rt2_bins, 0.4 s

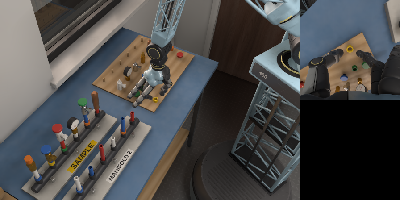R 399 -409 59, 1 0 -100, 98 -17 1, 39, tips 0 -32 176, 30 123 159, 0 30 178, -30 122 159. Base. Camera 1024 362 1154, -40 -52 -75, -81 59 2

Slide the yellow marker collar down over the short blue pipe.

0 128 128 116 128 128 128 190 128 128 128 128 128 128 128 128 128 128 128 128 128 128 128
